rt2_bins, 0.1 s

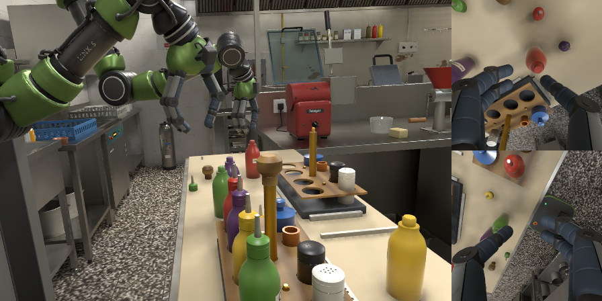R 419 -219 1156, 0 0 -100, -88 -48 0, 38, tips 0 -28 145, 12 27 147, -12 26 146. L 578 142 1080, 1 0 -100, 66 75 0, 37, tips 0 28 146, 12 -27 147, -12 -26 147. Base. Camera 415 -814 1238, 9 97 -23, 99 -11 -5

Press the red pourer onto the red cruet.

0 128 128 128 128 128 128 179 128 128 128 128 128 128 128 128 128 121 137 122 129 128 142 180 128 128 128 128 128 128 128 128 128 128 128 128
